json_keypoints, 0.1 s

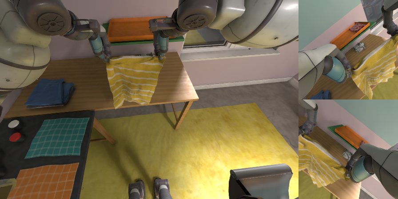R 546 -98 463, 9 2 -100, 98 18 9, 0, tips 21 53 151, 28 70 154, 6 67 153. L 551 138 465, 8 -2 -100, -98 18 -9, 0, tips 23 -55 150, 29 -75 154, 6 -71 153. Base. Head -6 54. Camera 114 -7 748, 58 -6 -81, -10 -100 0
{"right": {"points": [535.5, -99.4, 583.0, 535.9, -99.3, 462.5, 555.5, -95.8, 464.3], "thumb": [21.5, 53.1, 150.9], "index": [28.3, 69.6, 153.9], "middle": [6.3, 66.9, 153.2]}, "left": {"points": [540.5, 141.1, 584.3, 540.8, 140.0, 463.8, 560.4, 136.5, 465.6], "thumb": [23.5, -54.6, 149.9], "index": [29.5, -74.7, 154.3], "middle": [6.2, -70.6, 152.9]}, "base": [0.0, 0.0, 0.000], "head": [-0.099, 0.951]}

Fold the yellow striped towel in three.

{"right": {"points": [535.4, -99.5, 583.0, 535.9, -99.4, 462.6, 555.5, -95.9, 464.3], "thumb": [25.1, 75.1, 140.8], "index": [29.0, 51.9, 146.7], "middle": [6.6, 60.1, 149.9]}, "left": {"points": [540.4, 141.2, 584.3, 540.7, 140.1, 463.9, 560.3, 136.6, 465.7], "thumb": [25.1, -72.7, 142.0], "index": [28.9, -56.1, 146.7], "middle": [6.5, -64.6, 149.9]}, "head": [-0.097, 0.951]}
